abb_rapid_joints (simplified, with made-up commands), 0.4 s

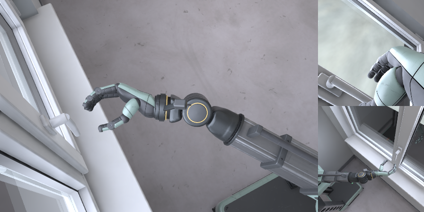R joints 52 103 102 89 60 -25 32, 613 -545 1353, 99 11 0, 11 -99 0, 51, tips 15 14 124, 21 79 126, 4 80 125, -12 80 122. Torso joints 691. Camera 601 -257 2090, -16 -31 -94, -89 46 0
MoveAbsJ [52.5,103.3,102.4,89.2,60.1,-25.3,32.5], v10, fine, tool0;
g_MoveTo 50.5;
Set_thumb [14.8,14.0,124.2];
Set_index [20.9,79.2,125.6];
Set_middle [4.1,79.8,125.4];
Set_ring [-12.4,80.2,121.7];
Set_torso [691.3];

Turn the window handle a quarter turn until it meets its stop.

MoveAbsJ [49.0,100.4,114.6,101.5,61.4,-20.9,30.3], v150, fine, tool0;
g_MoveTo 45.8;
Set_thumb [14.8,17.5,124.2];
Set_index [20.9,75.2,125.6];
Set_middle [4.1,76.4,125.4];
Set_ring [-12.4,76.7,121.7];
